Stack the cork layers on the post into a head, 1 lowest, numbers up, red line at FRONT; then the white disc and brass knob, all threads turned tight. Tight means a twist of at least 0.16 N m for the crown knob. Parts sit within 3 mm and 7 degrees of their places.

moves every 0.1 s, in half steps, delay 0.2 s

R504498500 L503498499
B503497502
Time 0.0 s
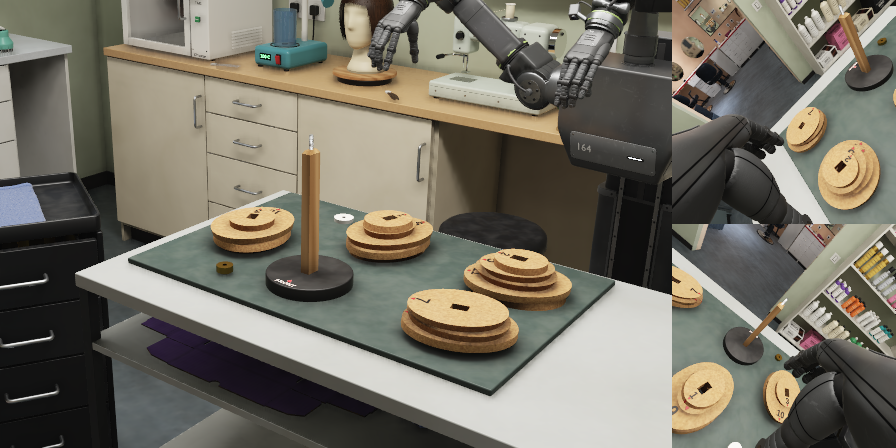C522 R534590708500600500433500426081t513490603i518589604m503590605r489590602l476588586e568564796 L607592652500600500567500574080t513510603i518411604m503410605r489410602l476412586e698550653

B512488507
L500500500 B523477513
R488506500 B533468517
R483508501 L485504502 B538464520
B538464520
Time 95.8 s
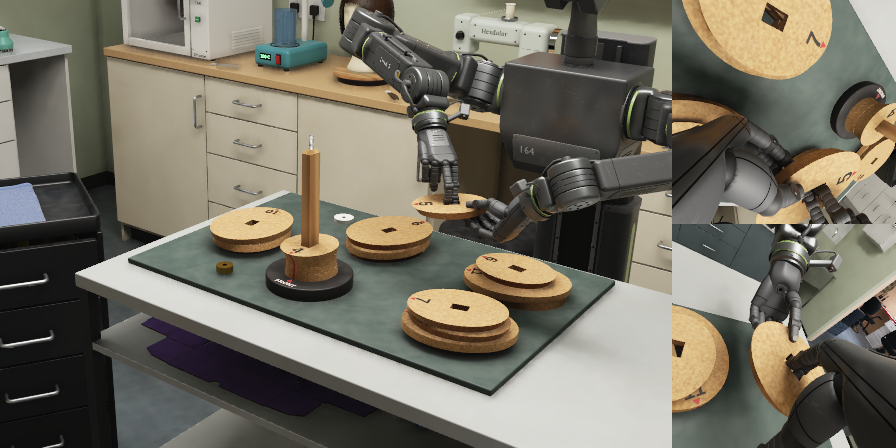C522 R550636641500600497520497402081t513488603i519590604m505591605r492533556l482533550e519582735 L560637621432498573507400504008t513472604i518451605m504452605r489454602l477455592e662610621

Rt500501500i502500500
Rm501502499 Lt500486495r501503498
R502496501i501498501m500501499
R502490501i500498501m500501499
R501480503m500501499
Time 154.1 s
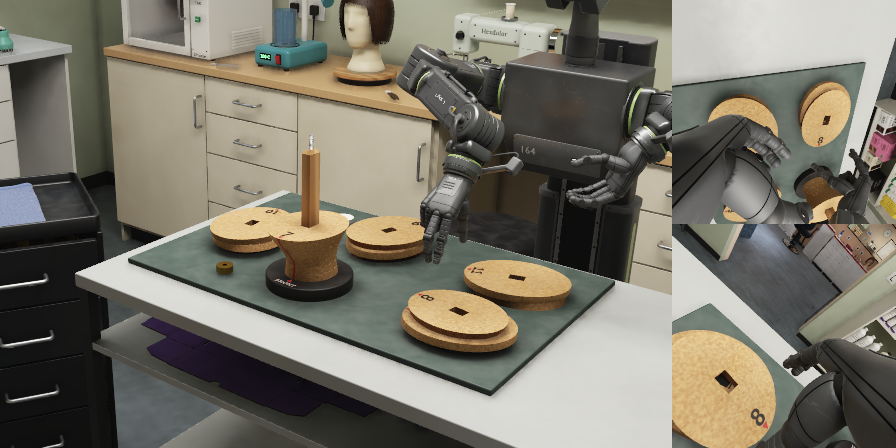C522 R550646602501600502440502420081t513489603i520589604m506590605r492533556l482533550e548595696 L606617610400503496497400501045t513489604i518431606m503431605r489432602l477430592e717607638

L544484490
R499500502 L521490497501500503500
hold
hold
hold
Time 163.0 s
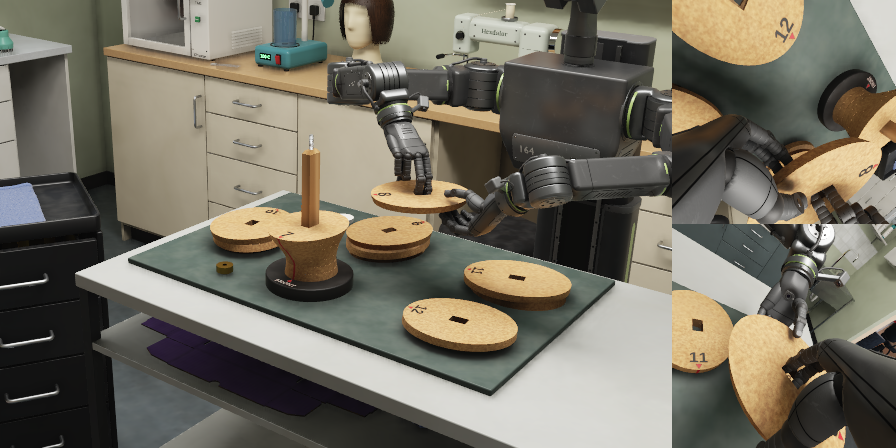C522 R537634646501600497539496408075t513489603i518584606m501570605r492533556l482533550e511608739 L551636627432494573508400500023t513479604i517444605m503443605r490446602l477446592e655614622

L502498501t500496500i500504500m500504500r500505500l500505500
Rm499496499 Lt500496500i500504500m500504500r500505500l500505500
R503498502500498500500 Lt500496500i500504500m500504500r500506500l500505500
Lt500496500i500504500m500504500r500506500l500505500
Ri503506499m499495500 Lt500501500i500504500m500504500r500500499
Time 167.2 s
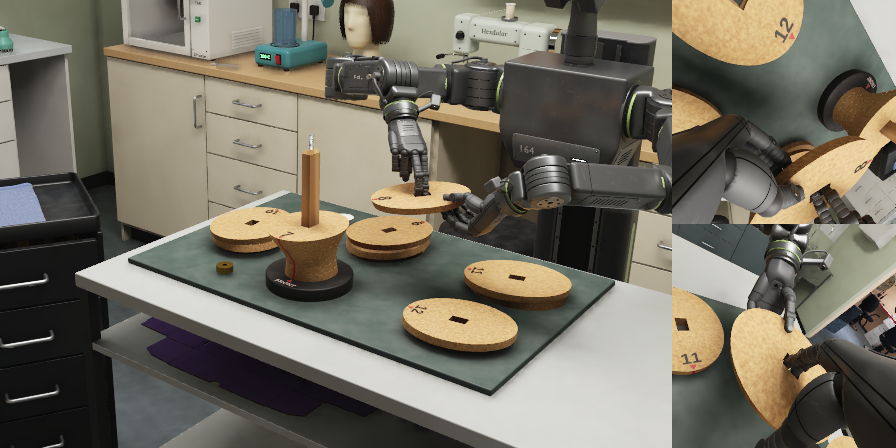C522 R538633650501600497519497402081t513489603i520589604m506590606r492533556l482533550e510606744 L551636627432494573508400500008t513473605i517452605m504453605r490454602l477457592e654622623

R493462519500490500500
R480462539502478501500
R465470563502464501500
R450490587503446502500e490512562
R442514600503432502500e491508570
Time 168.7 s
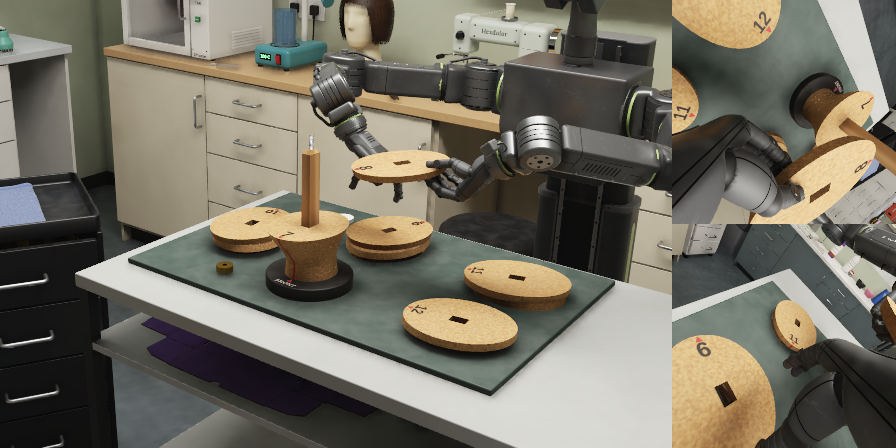C522 R522647676499600501585502447081t513489603i520589604m506590606r492533556l482533550e508608759 L540616631417492555511401502008t513473605i517452605m504453605r490454602l477457592e651610623

L403414534499446509500
L391450531499448509500
L389488527497452508500
L396512520497458508500
L422520512499470506500
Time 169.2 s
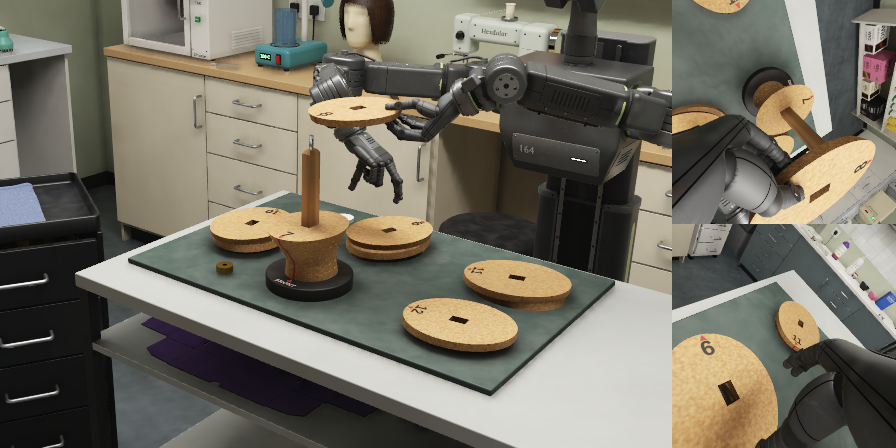C522 R522647676498600501585502448081t513489603i520589604m506590606r492533556l482533550e508608759 L518598637403488520514401508008t513473605i517452605m504453605r490454602l477457592e637592631

L448518508498480503500
L475510503499488502500
hold
hold
hold
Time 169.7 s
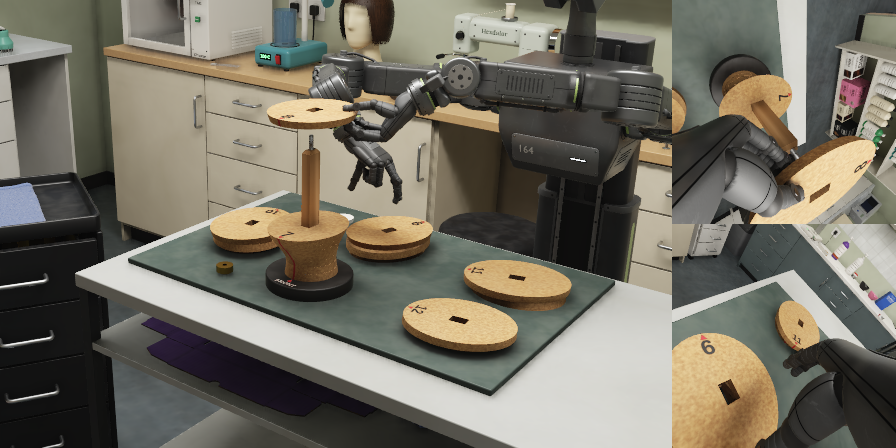C522 R522647676498600501585502448081t513489603i520589604m506590606r492533556l482533550e508608759 L506600638401485506515402511008t513473605i517452605m504453605r490454602l477457592e627589638

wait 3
L504500500
hold
hold
R512506500500498500500t500505501i500495501m500495499 L504504500
R523516500500496500500i500495502m500498500 L504510500
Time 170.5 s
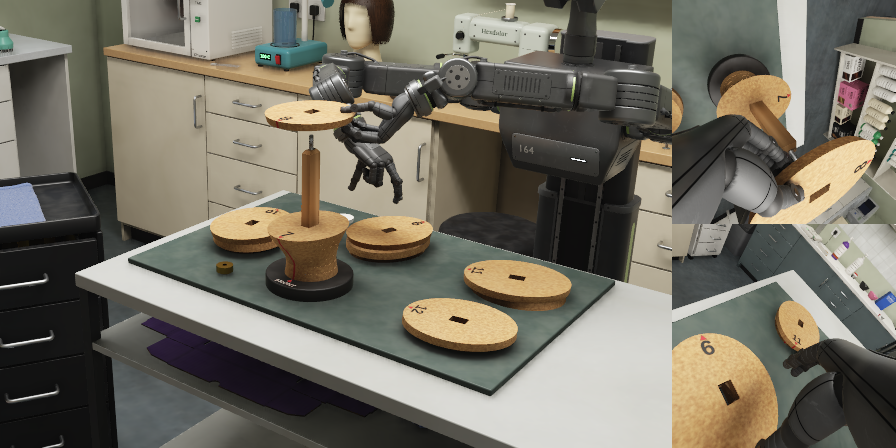C522 R522647676498600501585502448081t513489603i520589604m506590606r492533556l482533550e508608759 L506601638401485505515402511008t513473605i517452605m504453605r490454602l477457592e627589638

R544532502500490500500t500501501i500496501 L504522500
R562546503500484500500t500501500m500498500 L504532500500498500500
R578560504500480500500 L504544500
R584570505500478500500e502524482 L503550499499498497500
R575570504500482500500e498520480 L503548499
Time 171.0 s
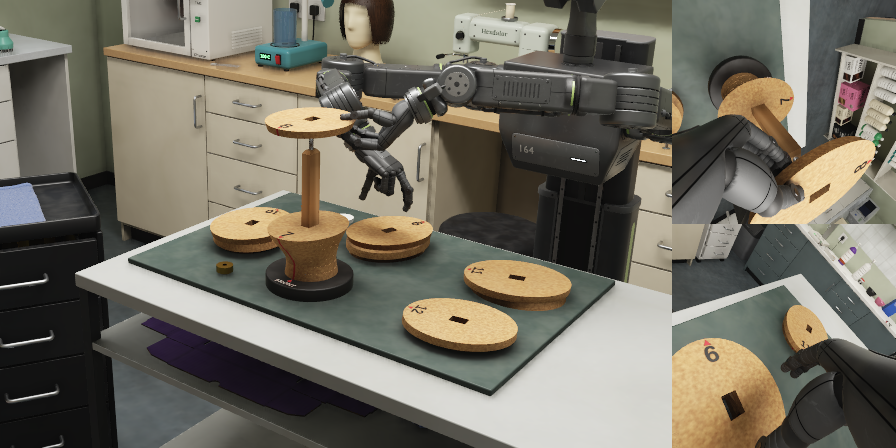C522 R530654677498600501589502454080t513492604i520584606m506585605r492533556l482533550e508611758 L506606638401486504515402511008t513473605i517452605m504453605r490454602l477457592e627591637

R560566502500486500500 L502542501
R538554503 L503530502
R522542502498494499500 L503520502
R511530502 Lt499485495i500507498m500505497r499500500
R506518501
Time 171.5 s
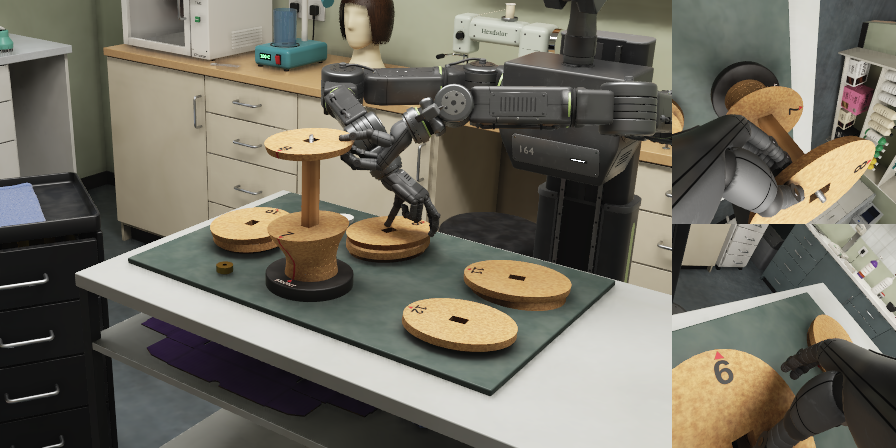C522 R541667677498600501593502463078t513494604i520584606m506585605r492533556l482533550e508615756 L506614638401487504514402511008t513473605i517452605m504453605r490454602l477457592e626594636

R504510500500500500500
hold
hold
Rt501500500
Rt500499500
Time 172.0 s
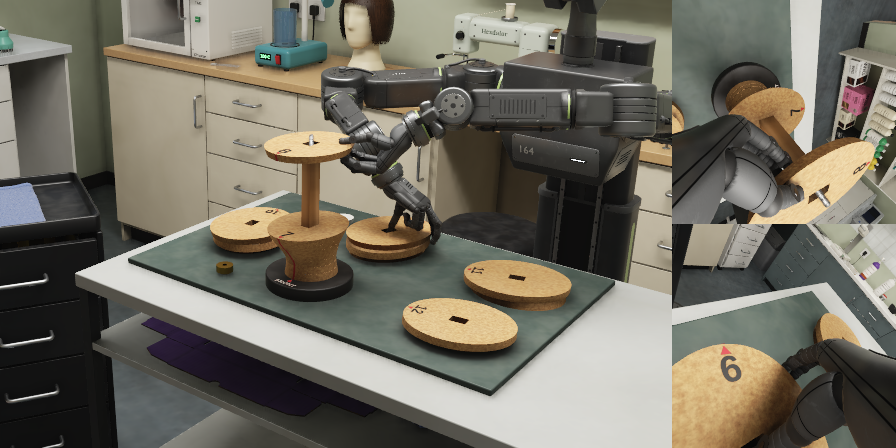C522 R541669677498600501593502463078t513494604i520584606m506585605r492533556l482533550e508616755 L506615638401487504513402511008t513473605i517452606m504453605r489454602l477457592e626594636

hold
Rt499504500i500498500m500497500 Lt499489497i500506498m500504499
Rt500506500i500496500m500495500 Lt500496499i500502499m500501499
Rt500505500i500496500m500495500 L503496502t500501500i500499500m500499500r500499500l500499500
Rt500504500i500496500m500495500 Lt500501500i500498500r500498500l500498500
Rt500505500i500496500m500495500 Lt500501500i500498500m500498500r500497500l500497500
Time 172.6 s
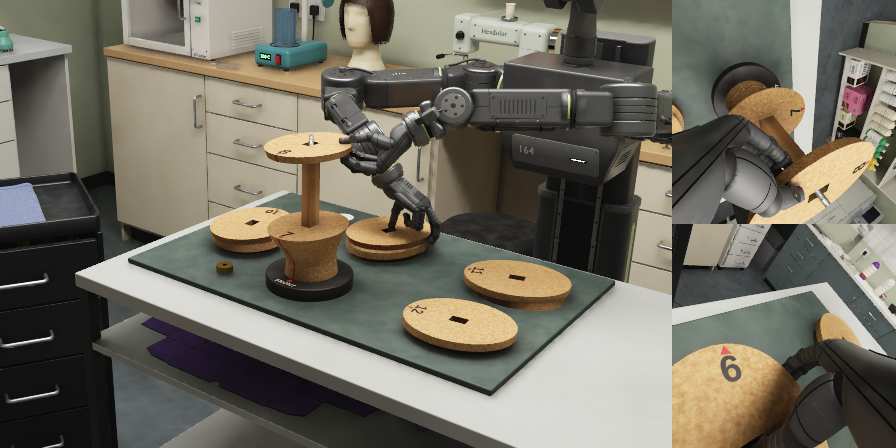C522 R541669677498600501593502463069t513499605i520580606m505580605r492533556l482533550e508616755 L506614638401487504513402511011t513475605i517451606m503452605r489453602l477457592e626594636

Ri500496500m500495500 Lt500502500i500498500m500498500r500497500l500497500
Rt500505500i500496500m500495500 Lt500505500i500493500m500493500r500493500l499493500
Rt499499500i500501500m500495500 Lt500510499i500487499m500487500r500489500l499485500
Rm500498500 Lt500513499i500484499m500486500r500484500l500478500
Rt500507500i500498500 Lt500510500i500488500m500487501l501483500
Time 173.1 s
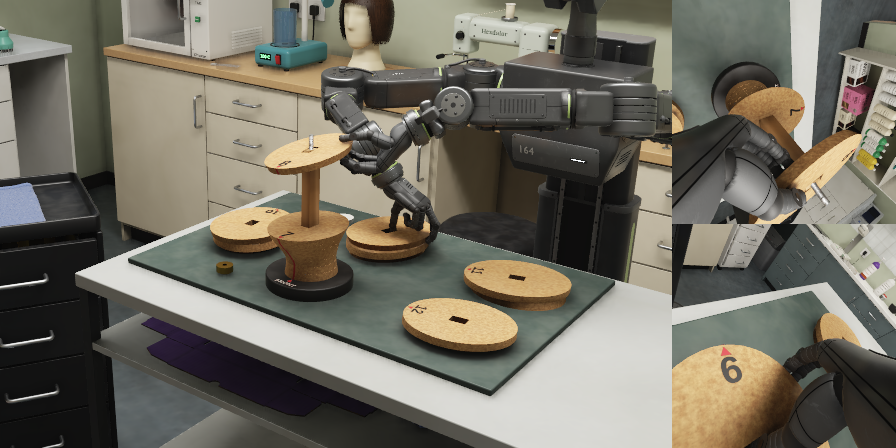C522 R541669677498600501593502463062t513501604i520577606m505574605r492533556l482533550e508616755 L506614638401487504514402511028t513482605i517441605m503442605r489444602l476445592e626594636

Rt500514500i500494500m500497500r500500498l500500498 Li500494500m500492500r500490500l501489499
Rt501519499i500492500m500494499 Lt500502500m500496500
Rt501516499m500493499r500500497 Ll500498500
Ri499492500m500491499l501500498
Rr500500498
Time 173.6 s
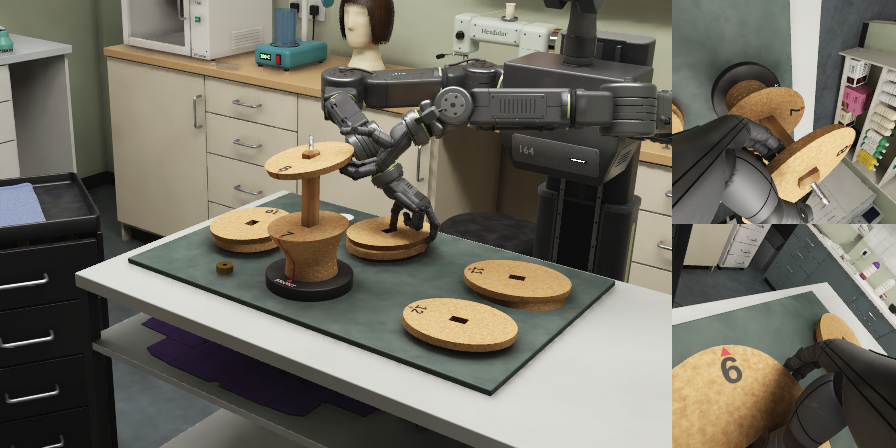C522 R541669677498600501593502463058t513504604i520576605m505574605r492533553l482533547e508616755 L506614638401487504514402511045t512490604i517431605m503432605r489432602l477430592e626594636

Rr500500498l501500498 L503502499
Rt501516499r500500498l500500498 L502504501
L502512501
Rr500500498l500500498 L502520501
L502538501
L503558502
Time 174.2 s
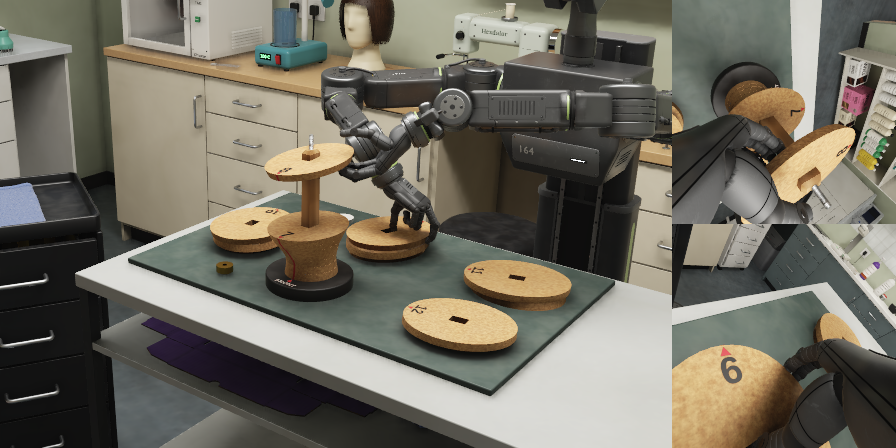C522 R541669677498600501593502463058t513504604i520576605m505574605r492533550l482533545e508616755 L505616638401487504514402511045t512490604i517431605m503432605r489432602l477430592e626595636

Rr500501498l500501499 L506576501500500496500
L507588500501500491500e491532499
L509584501500500481500
R502496501 L512572500500498469500
R502490501r499501499l500501499 L516552501500498458500
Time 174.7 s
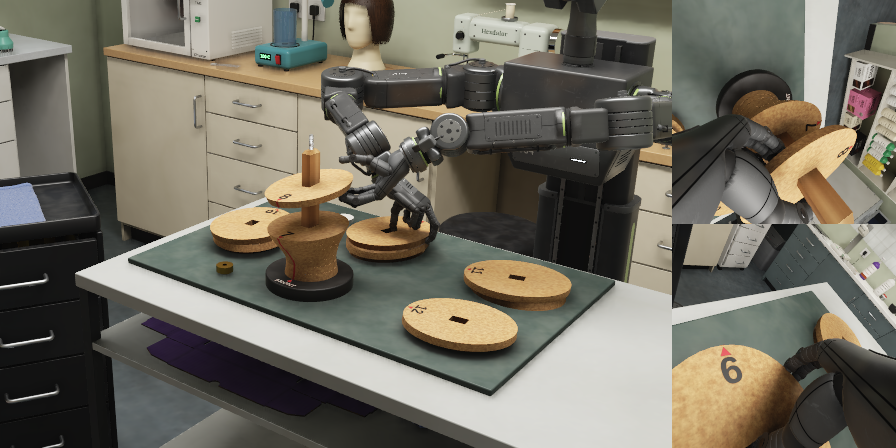C522 R541669677498600501593502463058t513504604i520576605m505574605r492534548l482534544e508616755 L506631637400491504509401511045t512490604i517432605m503432605r489431602l477430592e625600636

R502480501 L522532502502500452500
R504472500 L535516508502500456500
R504466500 L549504512502498466500
R504470500r500501500 L571486523503492480500
R504476500 L586466535501484494500
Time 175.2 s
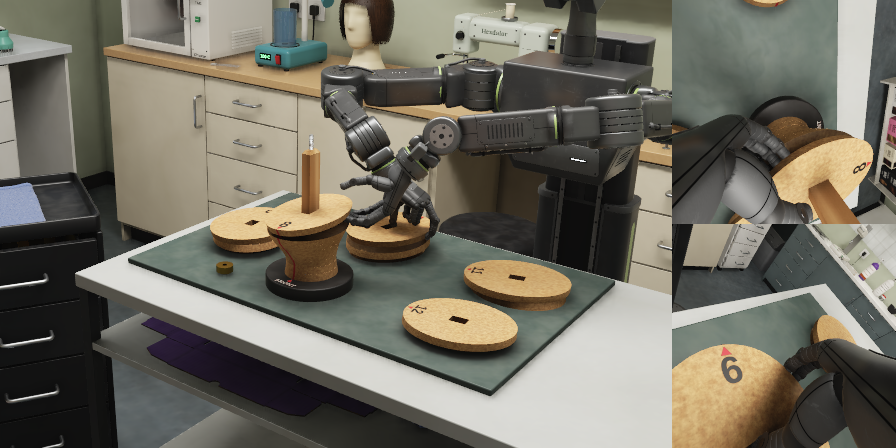C522 R541665677499600500593502463058t513504604i520576605m505574605r491535547l482535543e508615756 L511639638402521503480403510045t512490604i517432605m503432605r489431602l477430592e623598638

L600444555500474507500
R502492501 L610428573499468513500
L613414587499462521500
L616408594498458522500
L615404595497456524500e547408534
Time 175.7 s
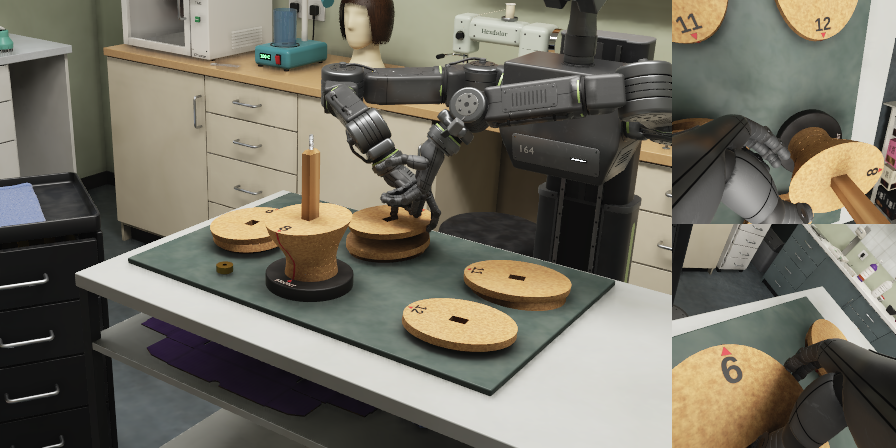C522 R541663677499600501593501463058t513504604i520576605m505574605r491536547l482535543e508614756 L531627650403516483483402507045t512490604i517432605m503432605r489431602l477430592e635582636

L615402595495456523500e537408547
L610404595493458522500e528410557
L606408590493460522500e526404575
L590422578493464519500e525406584
L573438560495472516500e526414587
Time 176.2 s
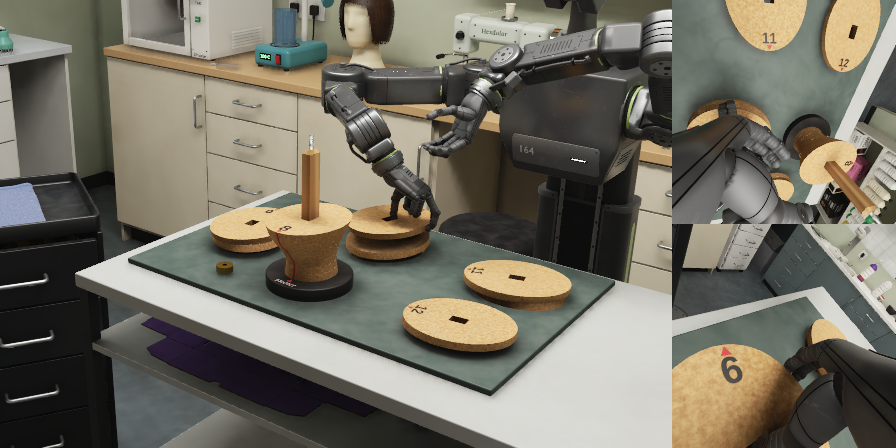C522 R541663677499600501593501463058t513504604i520576605m505574605r491536547l482535543e508614756 L551609666409502458494400507045t512490604i517432605m503432605r489431602l477430592e643563645

R503494499499504502500 L550460541496480510500e523436573
R500486496499510502500 L530476524e518456551
R498472492500524500500 Le510476530
R496458488500540500500
R494440482500556500500 L504496500
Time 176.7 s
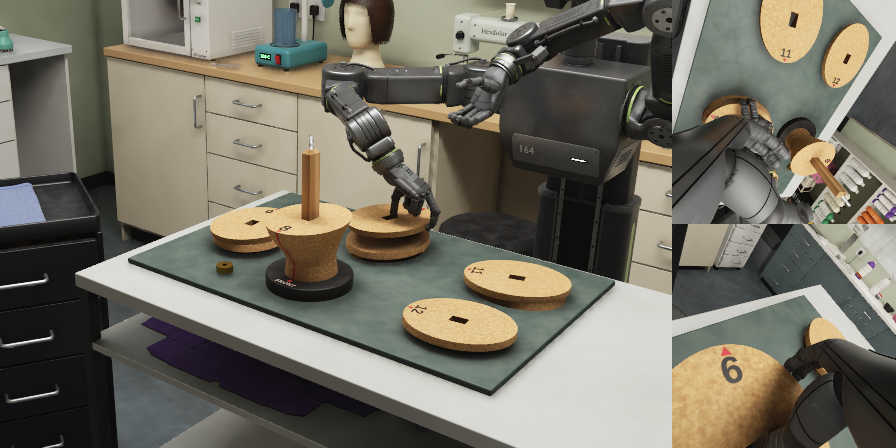C522 R541661677498600500591502458058t513504604i520576605m505574605r491536547l482535543e508613756 L561601674416495446500400509045t512490604i517432605m503432605r489431602l477430592e647551658

R492424479500570500500
R490414475500578500500e502454523
R488410474500584500500e504446519
R488408474500586500500
R488406474500586500500
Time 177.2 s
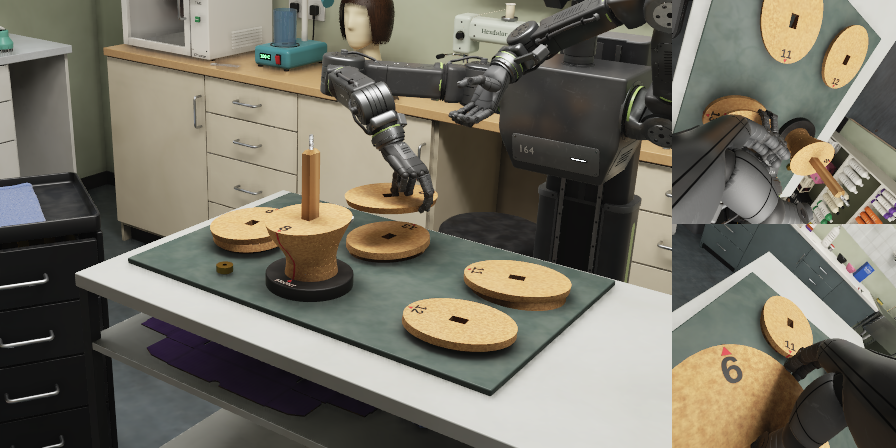C522 R538645672499600502558502418058t513504604i520576605m505574605r491536547l482535543e508606761 L561601674416495446500400509045t512490604i517432605m503432605r489431602l477430592e648550659

R489406472498586499500
R489406472497586501500
R488408471497586501500e516436475
R486410470500588500500e520432465
R485410467500588500500e526426455
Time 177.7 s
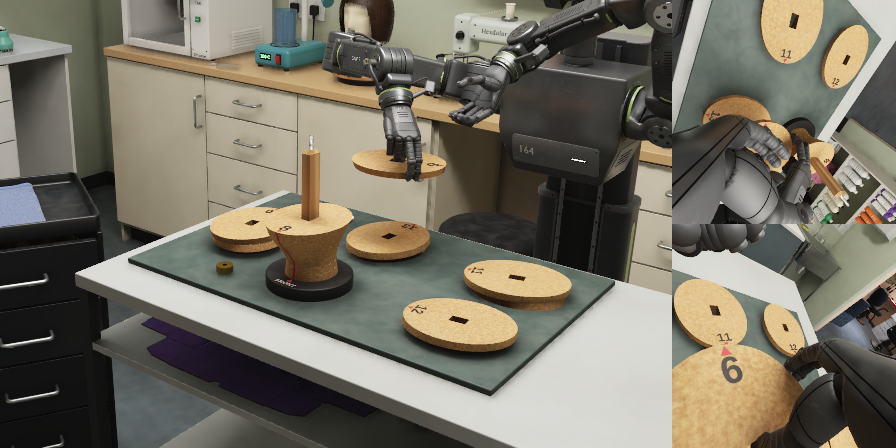C522 R536629667500600502508502400058t513504604i520576605m505574605r491536547l482535543e510594759 L561601674416495446500400509045t512490604i517432605m503432605r489431602l477430592e648550659

R485412464500588500500e538410451
R484412462499586502500e555390450
R482414461499586502500e572378449
R482416461499584502500e588376449
R482420465499580502500e598384448
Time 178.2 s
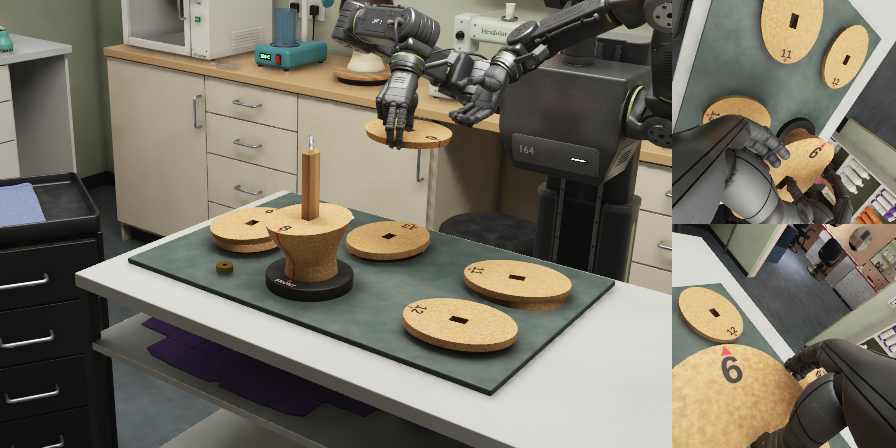C522 R532612659501600502451503413058t513504604i520576605m505574605r491536547l482535543e518576750 L561601674416495446500400509045t512490604i517432605m503432605r489431602l477430592e648550659

R485432472499566502500e592406454
R489446479499552502500e578430462
R494464487499534502500e555454473
R497480493e537472483
R499490497
